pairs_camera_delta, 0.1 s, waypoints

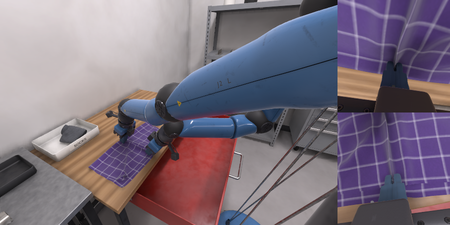R -89 177 699, -48 56 68, 52 -44 73, 3. L -232 139 778, -28 72 64, -51 45 -73, 3. Base. Camera 1361, -4 -86 -50

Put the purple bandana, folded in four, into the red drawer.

R: position x=+1 y=+1 z=+1 rotation rx=-0.3 ry=+0.1 rz=-0.3 grip=-1 | L: position x=+0 y=+1 z=+0 rotation rx=+0.2 ry=+0.3 rz=-0.5 grip=-1 | base forward=+0 left=+0 turn_left=+0.0
